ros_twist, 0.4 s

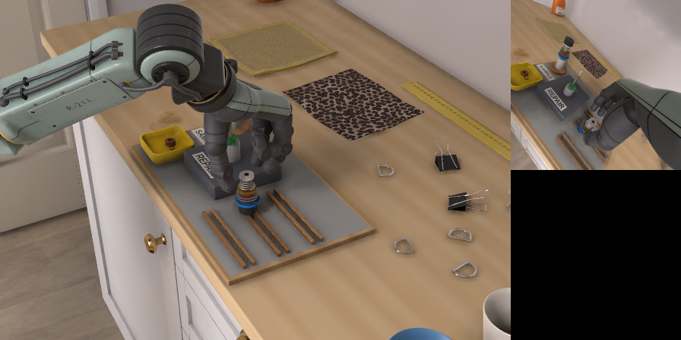R 548 -84 985, 0 0 -100, 85 53 0, 46, tips 20 24 149, 31 89 150, 8 89 150, -14 49 80. Camera 369 -949 1582, 18 81 -56, 97 -23 -2

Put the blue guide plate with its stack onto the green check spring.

twist: {linear: {x: 0.000, y: 0.000, z: -0.088}, angular: {x: 0.00, y: 0.00, z: 0.00}}
gripper: {position: 0.040}
thumb: {thumb_x: -0.001, thumb_y: -0.004, thumb_z: 0.000}
index: {index_x: 0.000, index_y: -0.002, index_z: 0.000}
middle: {middle_x: 0.000, middle_y: -0.002, middle_z: 0.000}
ring: {ring_x: 0.000, ring_y: 0.000, ring_z: 0.003}
